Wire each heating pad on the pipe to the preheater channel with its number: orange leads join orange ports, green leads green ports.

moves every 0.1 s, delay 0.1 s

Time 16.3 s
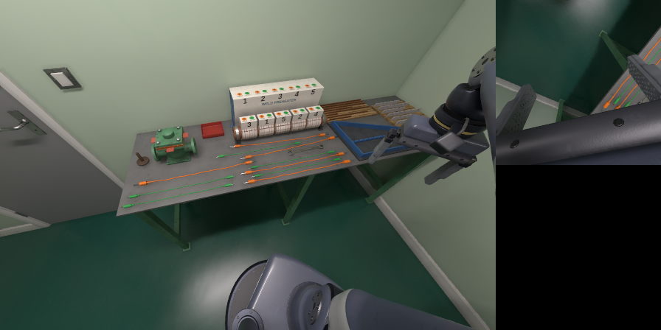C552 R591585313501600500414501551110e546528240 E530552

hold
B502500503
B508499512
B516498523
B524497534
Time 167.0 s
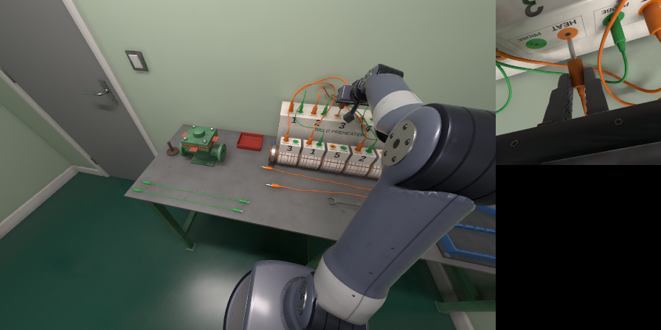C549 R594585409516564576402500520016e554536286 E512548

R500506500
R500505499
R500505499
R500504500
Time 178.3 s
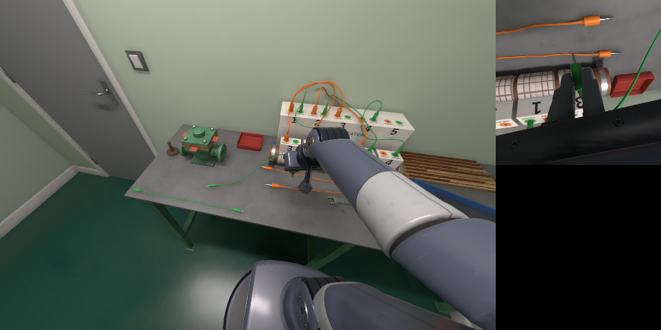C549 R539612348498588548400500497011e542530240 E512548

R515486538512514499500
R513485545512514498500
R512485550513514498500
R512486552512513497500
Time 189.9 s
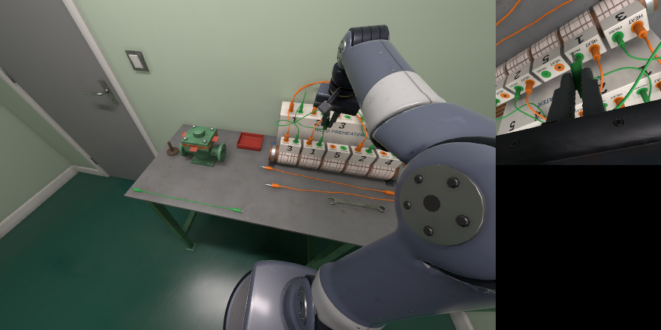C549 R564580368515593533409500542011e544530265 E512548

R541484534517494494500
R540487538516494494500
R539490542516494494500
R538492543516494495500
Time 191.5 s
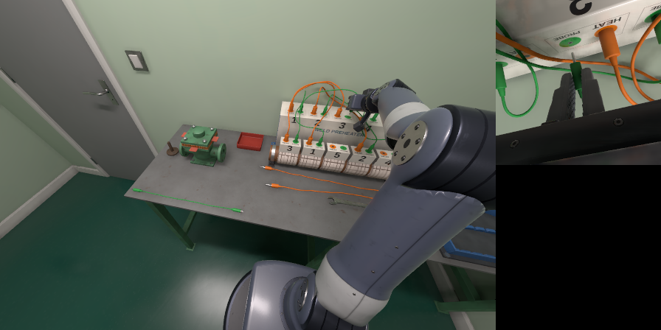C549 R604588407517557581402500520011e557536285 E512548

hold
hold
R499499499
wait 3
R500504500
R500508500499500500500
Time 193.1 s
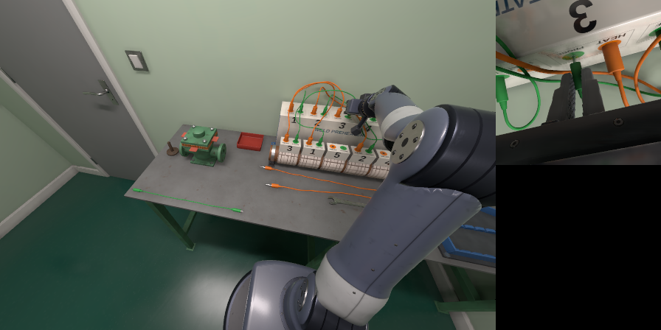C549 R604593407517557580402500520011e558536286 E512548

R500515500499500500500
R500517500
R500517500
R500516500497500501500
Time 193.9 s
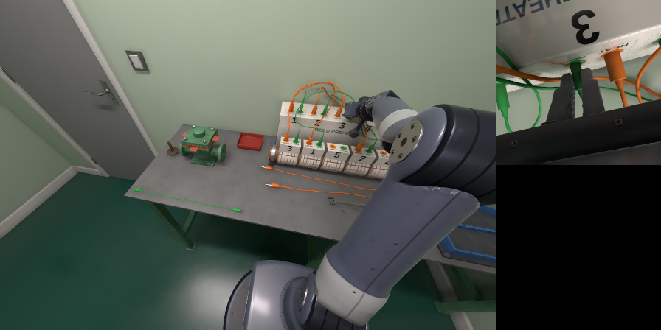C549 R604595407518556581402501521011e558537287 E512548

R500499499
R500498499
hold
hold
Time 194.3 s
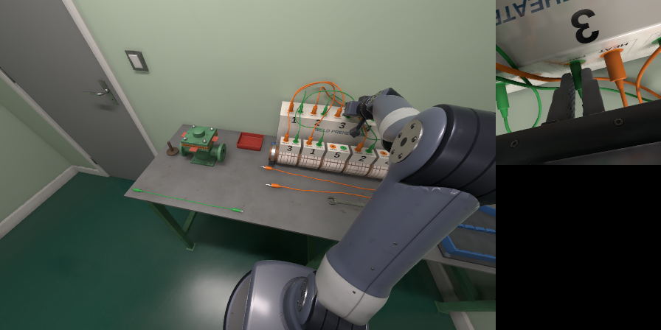C549 R604595407517558580402501520011e558537287 E512548

R500499499500500500512
R500499497
R498494489
R497487480500499500500
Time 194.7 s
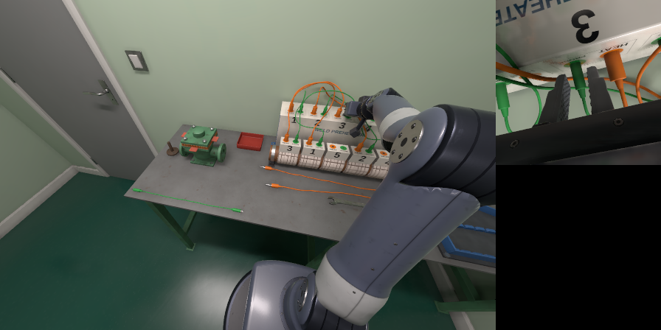C549 R604595406517558580402501520023e558537286 E512548

R497485471497496501500
R498488465493493502507
R501492464489490501500
R503496465487487501500
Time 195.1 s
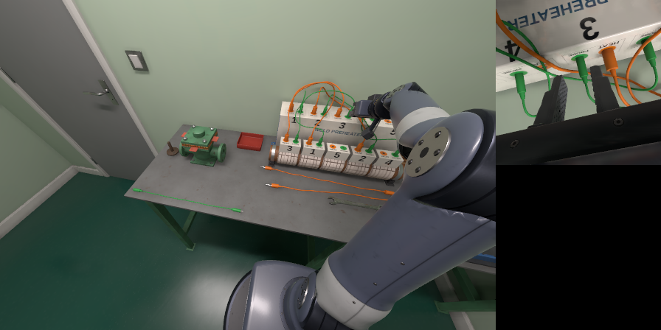C549 R603589394511563577401501513030e555533278 E512548

R504498466486486501500
R504499466486487500500
R505499466486487499500
R505498465486486499500
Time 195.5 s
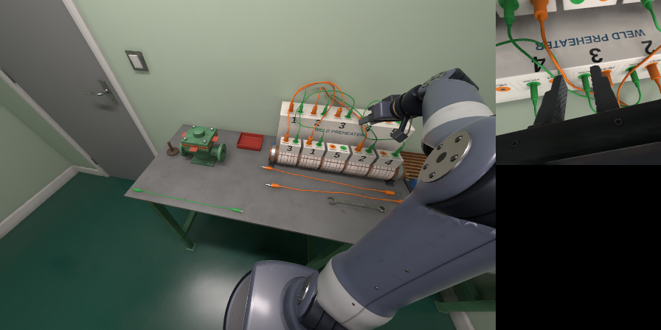C549 R605588379497578563400501493030e556532274 E512548

R506498465486486498500
R506499465486486497500
R506499466486487496500
R507500467486487496500
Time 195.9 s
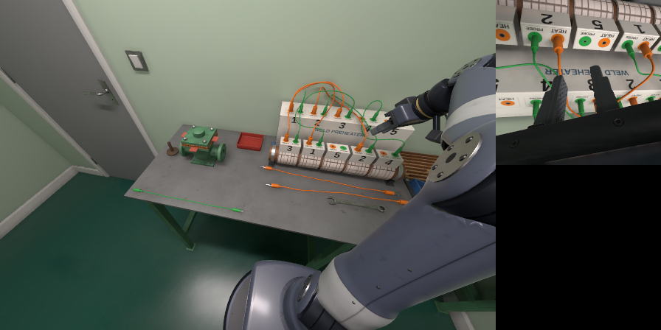C549 R607587364488589544404501472030e558533273 E512548

R508502468486486495500
R509503470487486494500
R509504473488487494500
R510507474488487493500
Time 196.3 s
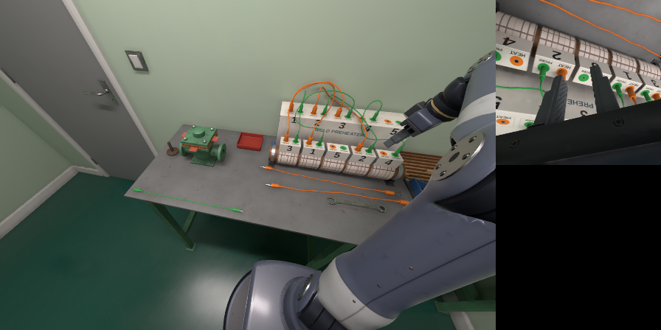C549 R611588350489597523412501453030e560533274 E512548

R510509477488487493500
R510511479488487492500
R511513482489487491500
R512515484489487491500
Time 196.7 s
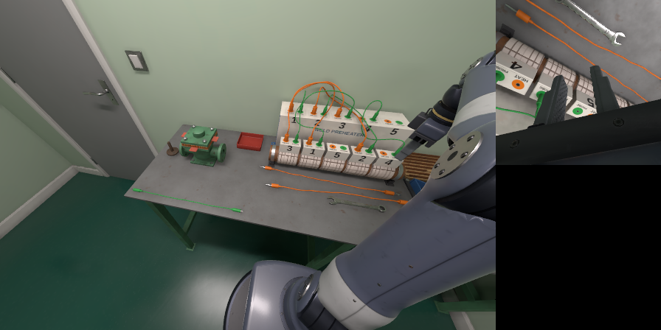C549 R615593340498600504423501436030e560533274 E512548

R513517487490487490500
R513519489491487490500
R514521492491487490500
R515524495491487489500
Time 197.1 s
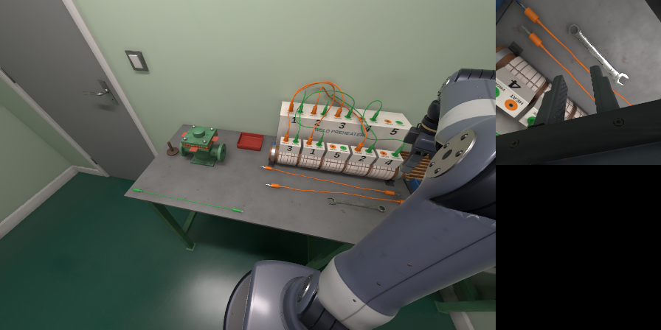C549 R621600335513599490437500422030e560533275 E512548

R515526498492487488500
R515528500493487488500
R516529502494486488500
R516529502495487487500
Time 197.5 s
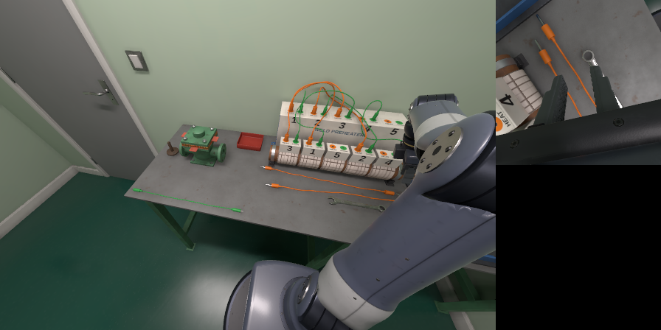C549 R628612335532593483454500411030e560534278 E512548

R516529502495487487500
R516530503495487487500
R519535503496488487500
R522539502498489488500
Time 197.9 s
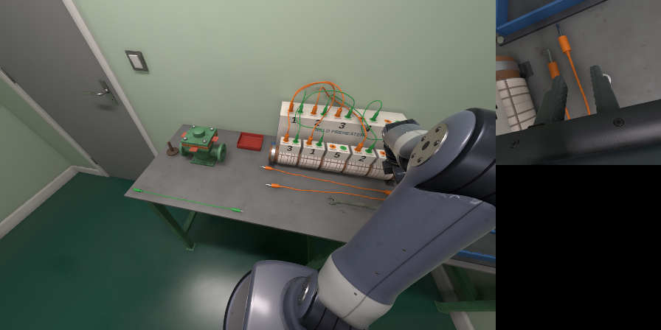C549 R635626336553583485473499404030e562536283 E512548

R521539500499492492500
R519535498499496495500
R515526498
R509517498500499499500
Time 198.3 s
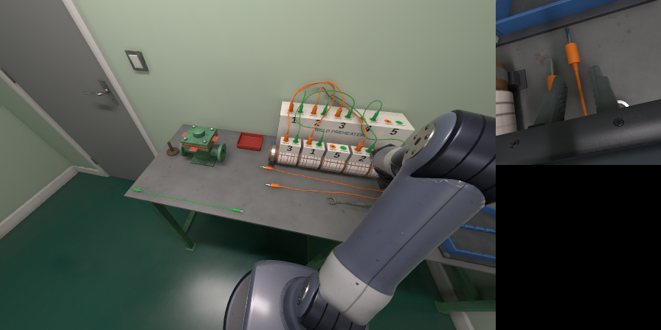C549 R644643336563577489483499401030e568541290 E512548

R504508498
R501502499
hold
hold
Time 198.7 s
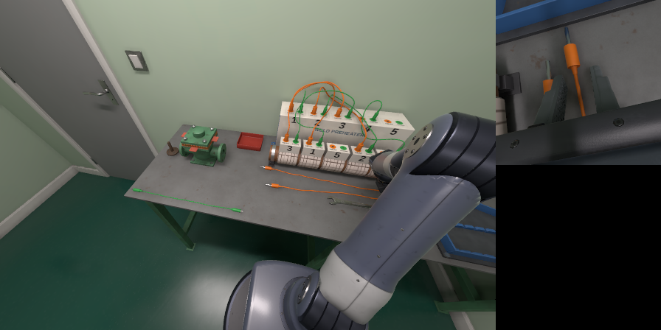C549 R645646336563577489484500401030e571543292 E512548

R507502499501501500497
R515505499
R519510500500502500500
R518512500
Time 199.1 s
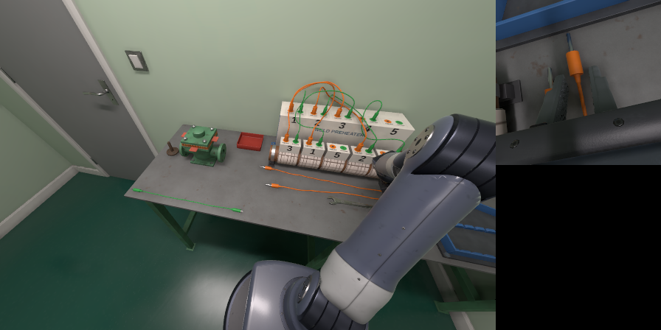C549 R650648336563577489483500402027e573544293 E512548

R513513499
R507510498
R502506499
hold
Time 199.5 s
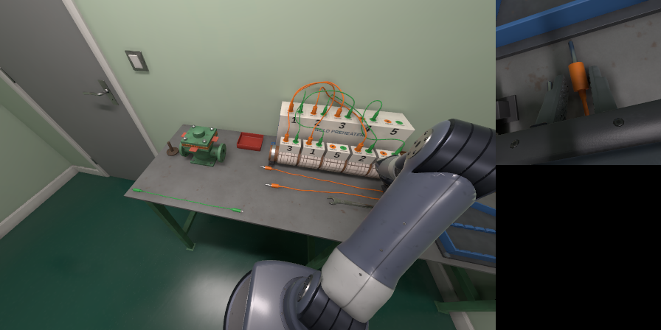C549 R654653336563577488481500402027e578548296 E512548

hold
R499501500500500500473
hold
hold
R500501498
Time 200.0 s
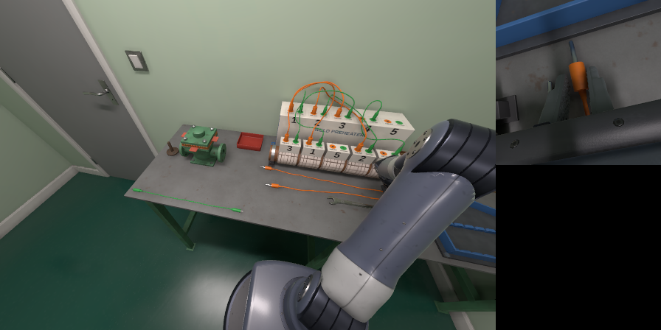C549 R654653336564576488481500402018e578548297 E512548

hold
hold
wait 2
R500493499
R499483499
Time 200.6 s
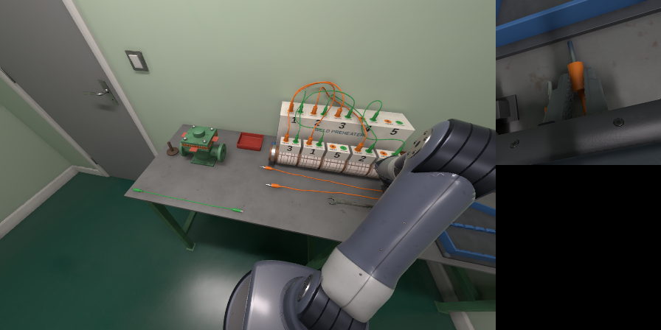C549 R654653336563576488481500402015e578548296 E512548

R496470499500501502500
R491462498501502503500
R481458498502505506500
R471456497502507509500
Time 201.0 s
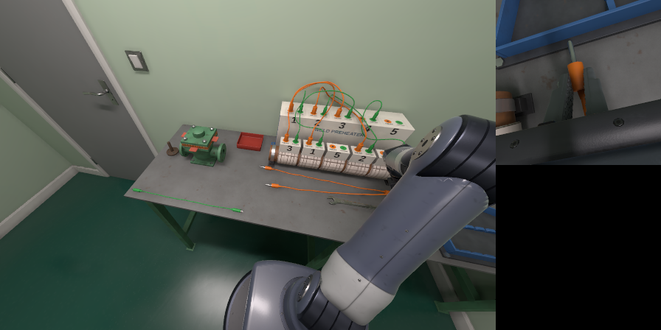C549 R652639336560579487479500402015e573543291 E512548

R462459497503509512500
R457464497504511514500
R454467497505511515500
R453468497506512515500
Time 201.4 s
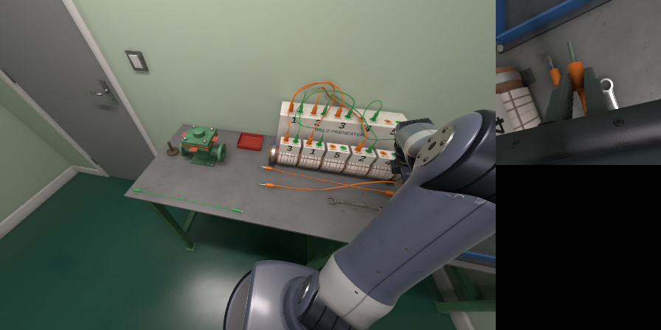C549 R635622335543589484465500406015e564536283 E512548

R453468497506512515500
R454468498507512515500
R454467499508512514500
R455468499508512514500
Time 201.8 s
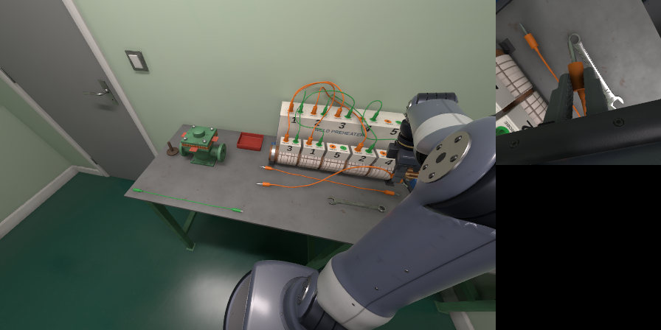C549 R615608334521597488449501414015e556532274 E512548

R458471501508512513500
R462473503509512513500
R464475506510512512500
R469479508510513511500
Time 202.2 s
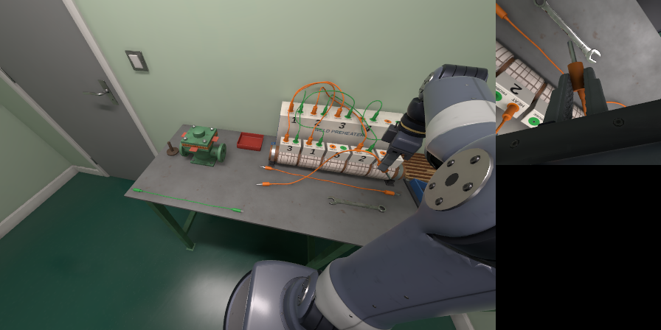C549 R598595335501600500435501424015e550530266 E512548

R472483511510513511500
R476486514511513511500
R481489517511513510500
R485492518511513509500
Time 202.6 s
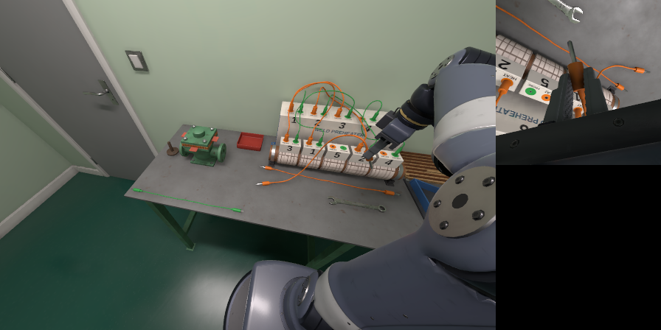C549 R586588340487598517421500439015e546529260 E512548

R488495521512513508500
R492498523512513507500
R497502526512514506500
R500505529513514505500
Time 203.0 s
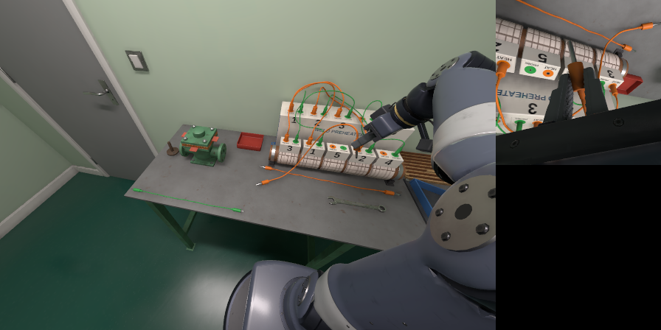C549 R581587350482591536410500456015e545529258 E512548

R503508530513514505500
R506509531513514504500
R508510532513514503500
R509511531513514502500
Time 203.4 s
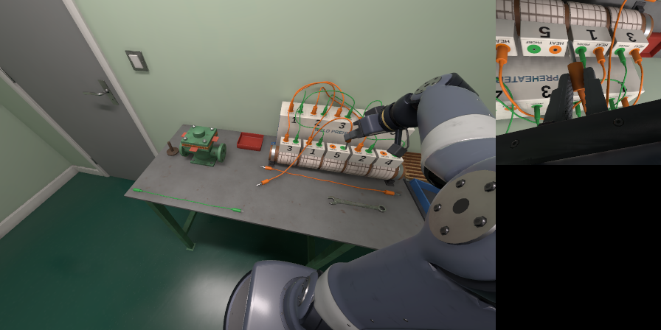C549 R583590364486581556403500476015e546529259 E512548

R509512531513514502500
R509513532513514501500
R508519530511512500500
R507526526509509500500
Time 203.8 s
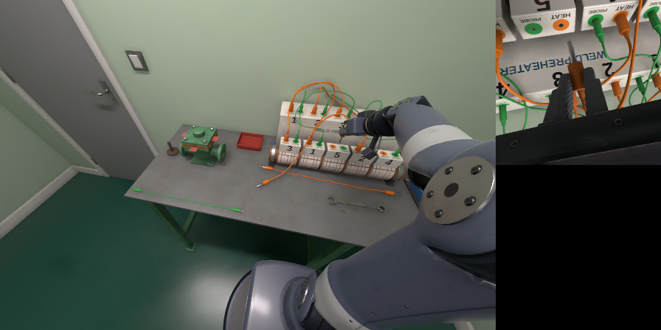C549 R586596378497569573400500496015e548530263 E512548

R505526517505506500500
R503520509
R501511503
hold
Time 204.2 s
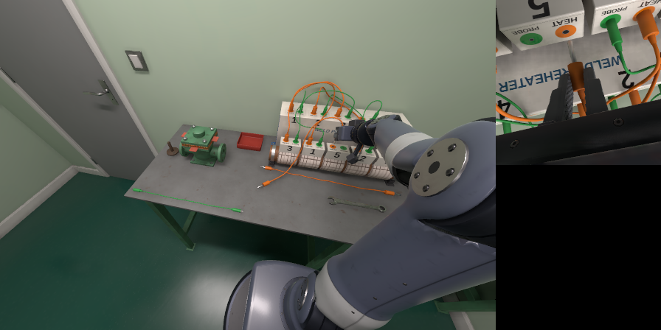C549 R588606384502564577400500503015e551531271 E512548

R500500499
hold
hold
R501503499501500499500
R501507499
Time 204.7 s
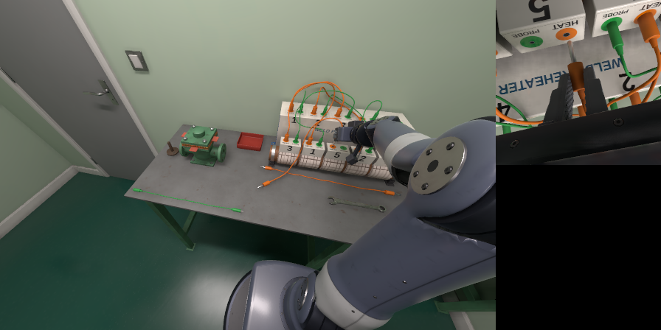C549 R588606384502564577400500503015e551531271 E512548

R501507500
R501505500
R500505500
R500505499
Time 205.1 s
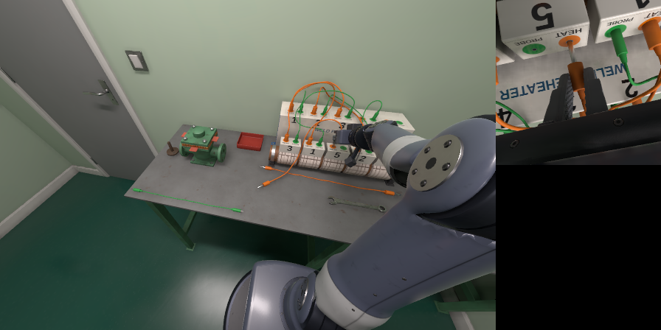C549 R588609384503564577400501503015e552531272 E512548

hold
hold
hold
R500508499
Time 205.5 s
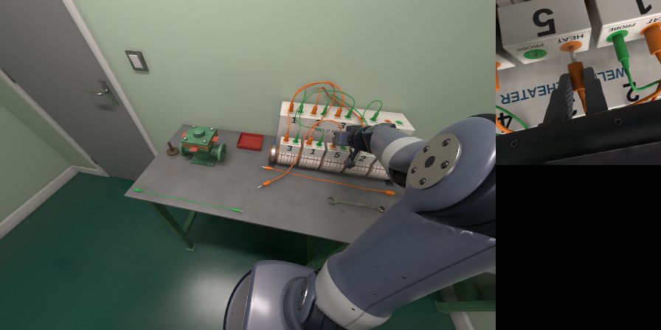C549 R588611384503564577400501503015e552532273 E512548

R500516500
R500519500
R500518500
R500521501
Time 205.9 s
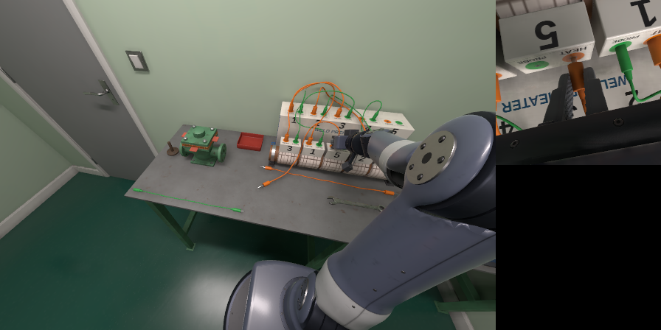C549 R588615385503562578400501503015e553532275 E512548

R500519501
R500517500497500501500
R500516500
R500511500
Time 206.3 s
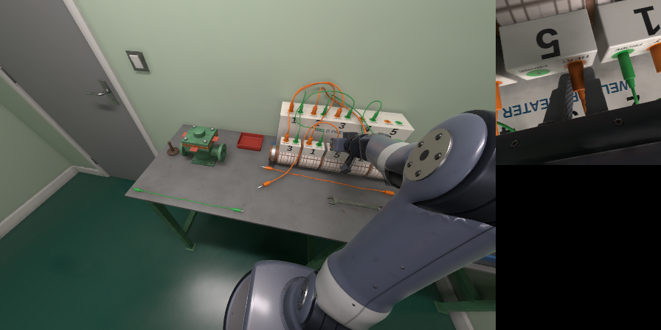C549 R589616385503561579400501503015e554533277 E512548

R500505500
R500501499
R500498499
R500497499499500500500
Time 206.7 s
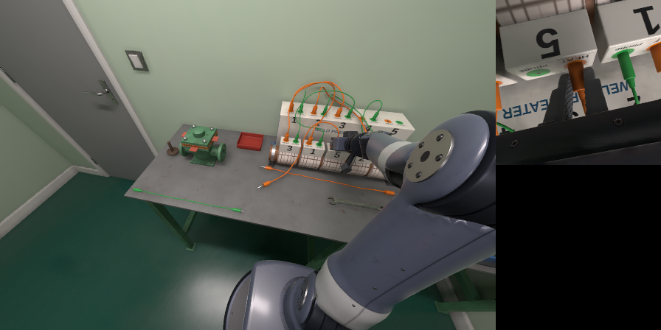C549 R588616384503563578400500503015e554532276 E512548

hold
hold
R500498499500500500513
R500499497
R500494491
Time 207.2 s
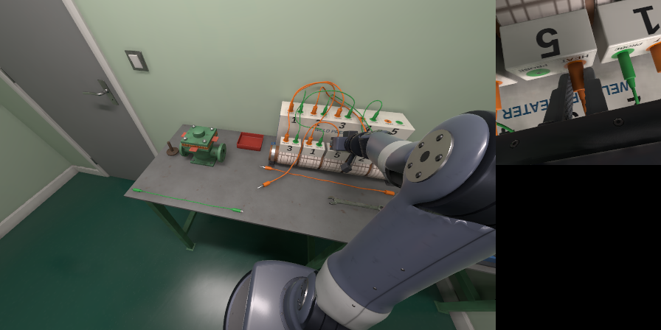C549 R588616384503564577400501504016e553532276 E512548

R499489483
R494482475497502501500
R490478471493506501510
R487480472489509501500
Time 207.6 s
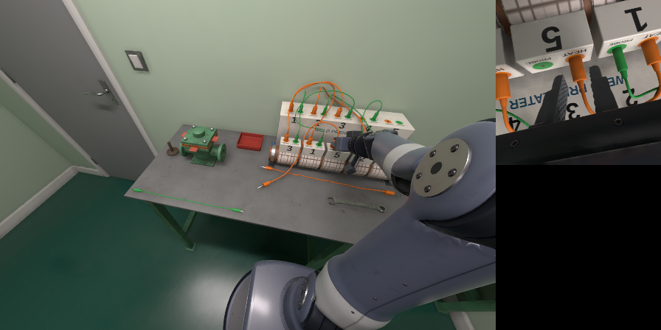C549 R587611378504565576400500505028e550530268 E512548

R485483475487511502500
R484483476486512502500
R483483476485513503500
R483483476486514504500
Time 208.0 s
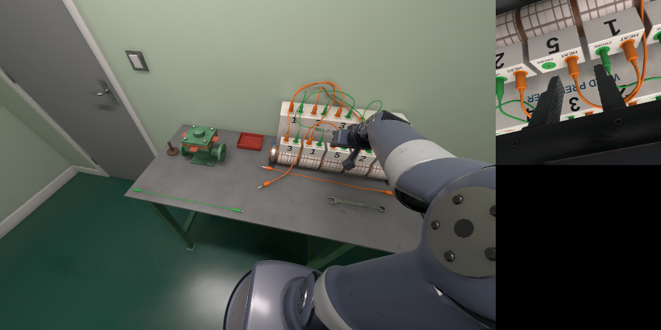C549 R581603367512577563402500519038e543529256 E512548

R483483475486513504500
R482483475486513505500
R481483476487513506500
R480485478487512507500
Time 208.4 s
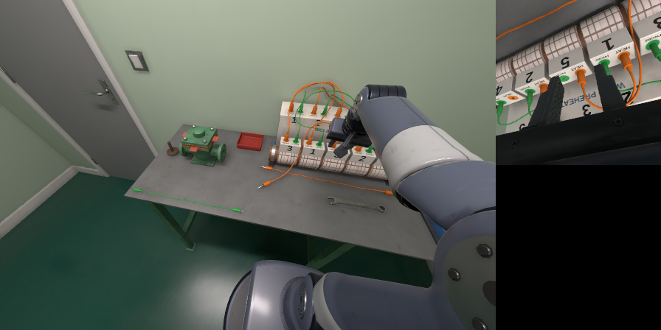C549 R573595356518589542408501539038e541529250 E512548

R480487480487512508500
R481491482487513508500
R481494485487512509500
R481498488488512510500
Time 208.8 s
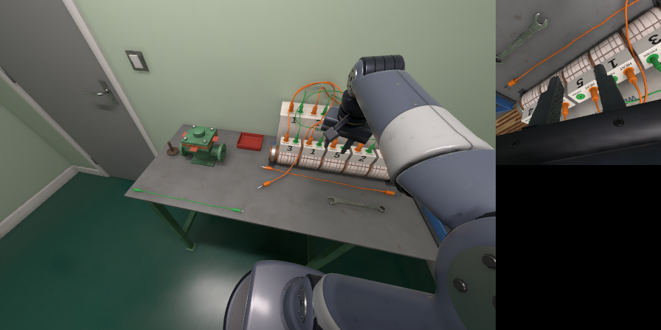C549 R564589347515597521417500556038e541529251 E512548

R482500490489512510500
R482504492489512510500
R482507495489512511500
R483512499490513511500
